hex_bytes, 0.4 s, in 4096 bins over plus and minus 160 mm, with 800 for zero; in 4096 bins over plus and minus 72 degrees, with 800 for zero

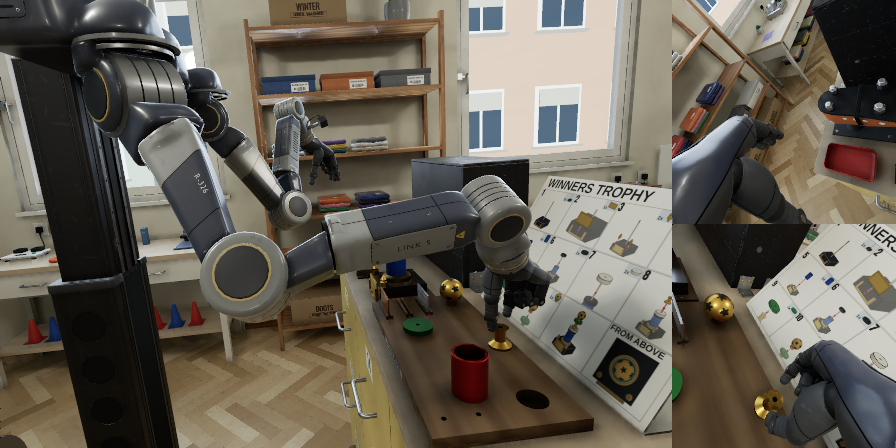R 246 289 569, -6 99 13, 74 -5 67, 23, tips 15 20 124, 15 73 125, 7 43 74, -10 40 66, -21 39 59. L -43 100 1201, 0 100 0, -64 0 -77, 96, tips 15 12 123, 21 -106 124, 4 -106 125, -13 -107 122, -28 -104 102. Base. Camera 361, -1 20 98, 100 7 0

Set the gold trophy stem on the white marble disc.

7D57F79277FD8067F9D5E7FF8407FF8007CA800800800800800800800800800800800800800800800800000800800800800800800800800800800800800800800800800800800
